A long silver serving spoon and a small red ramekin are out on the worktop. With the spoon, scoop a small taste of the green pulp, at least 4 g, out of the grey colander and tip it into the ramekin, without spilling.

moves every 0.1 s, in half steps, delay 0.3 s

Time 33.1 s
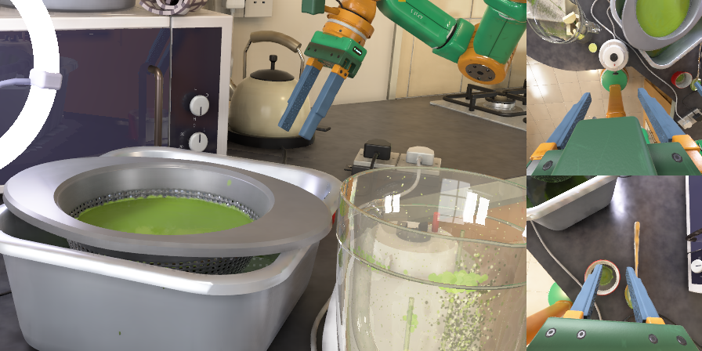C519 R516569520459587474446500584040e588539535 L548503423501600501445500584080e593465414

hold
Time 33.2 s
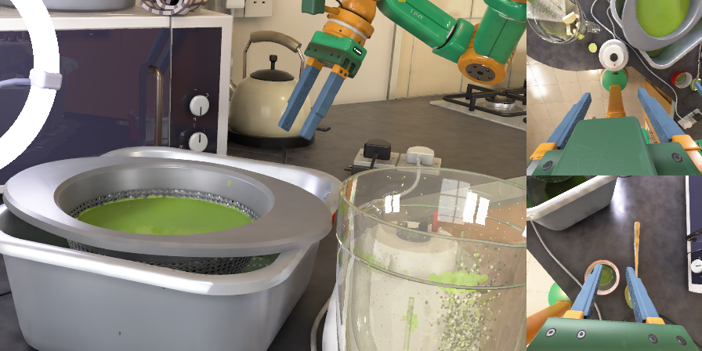C519 R516569520459587474446500584040e588539535 L548503423501600501445500584080e593465414

done
